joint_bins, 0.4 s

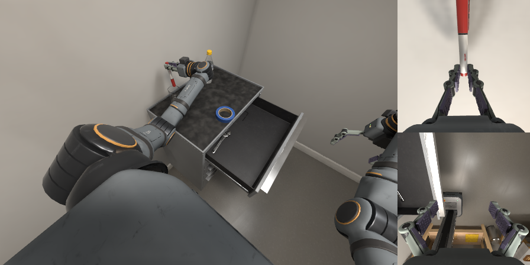R joints 57 0 60 0 -116 0, 642 -216 1141, 0 0 -100, 0 -100 0, 106. L joints 32 25 75 -55 -91 -108, 537 617 1202, -7 98 -21, -100 -7 0, 15. Torso joints 872. Camera 111 49 1595, 43 37 -82, 65 -76 0

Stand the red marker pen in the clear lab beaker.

128 128 128 128 128 128 255 123 125 117 125 134 143 0 128
